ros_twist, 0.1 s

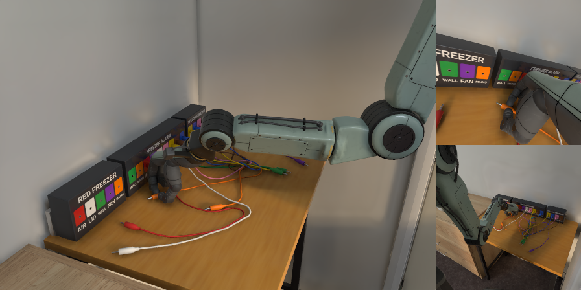R 634 189 -2, 18 21 -96, 89 -44 7, 0, tips 22 42 128, 25 66 130, 8 53 83, -13 49 74. Camera 131 798 494, 44 -80 -41, -88 -48 0

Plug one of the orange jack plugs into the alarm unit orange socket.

twist: {linear: {x: 0.000, y: 0.004, z: 0.026}, angular: {x: 0.00, y: 0.00, z: 0.00}}
gripper: {position: 0.000}
thumb: {thumb_x: 0.000, thumb_y: 0.000, thumb_z: 0.000}
index: {index_x: 0.000, index_y: 0.000, index_z: 0.000}
middle: {middle_x: 0.000, middle_y: 0.001, middle_z: -0.014}
ring: {ring_x: 0.000, ring_y: 0.005, ring_z: -0.010}
